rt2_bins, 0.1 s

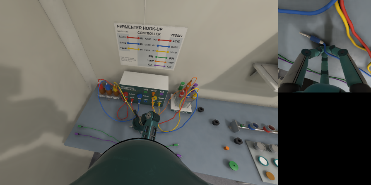R 377 -1 15, 1 5 -100, -14 -99 -5, 0, tips 0 -7 153, 7 4 152, -3 2 152. Base. Camera 104 0 815, 61 -1 -79, -1 -100 0

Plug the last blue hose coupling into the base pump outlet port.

0 126 128 130 128 128 128 211 128 128 128 128 128 128 128 128 128 128 128 128
